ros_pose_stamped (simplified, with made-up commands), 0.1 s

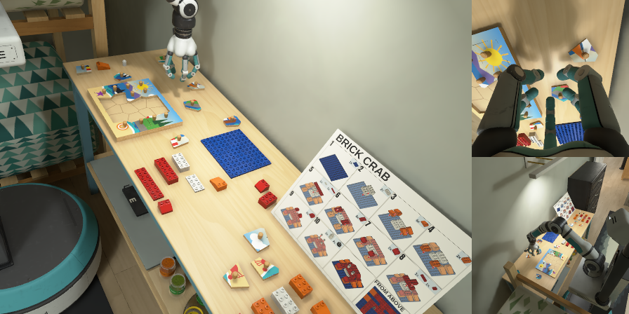R 670 -31 93, 0 0 -100, 37 -93 0, 46, tips 0 -31 147, 30 -9 146, 18 26 147, -18 25 146, -30 -10 146. Base. Camera 71 -1067 792, 51 55 -67, 81 -56 16
pose: {position: {x: 0.6705, y: -0.0312, z: 0.0932}, orientation: {x: -0.983, y: -0.186, z: 0.002, w: 0.000}}
gripper: {position: 0.0464}
thumb: {thumb_x: 0.0000, thumb_y: -0.0308, thumb_z: 0.1469}
index: {index_x: 0.0298, index_y: -0.0094, index_z: 0.1464}
middle: {middle_x: 0.0184, middle_y: 0.0256, middle_z: 0.1465}
ring: {ring_x: -0.0182, ring_y: 0.0253, ring_z: 0.1465}
little: {little_x: -0.0297, little_y: -0.0096, little_z: 0.1464}
base: {forward: 0.0000, left: 0.0000, turn_left: 0.000}

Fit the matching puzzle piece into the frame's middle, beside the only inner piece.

pose: {position: {x: 0.7189, y: -0.0479, z: 0.0893}, orientation: {x: -0.976, y: -0.216, z: -0.001, w: -0.001}}
gripper: {position: 0.0466}
thumb: {thumb_x: 0.0000, thumb_y: -0.0309, thumb_z: 0.1469}
index: {index_x: 0.0300, index_y: -0.0093, index_z: 0.1463}
ring: {ring_x: -0.0182, ring_y: 0.0254, ring_z: 0.1464}
little: {little_x: -0.0299, little_y: -0.0095, little_z: 0.1464}
base: {forward: 0.0000, left: -0.0002, turn_left: 0.000}
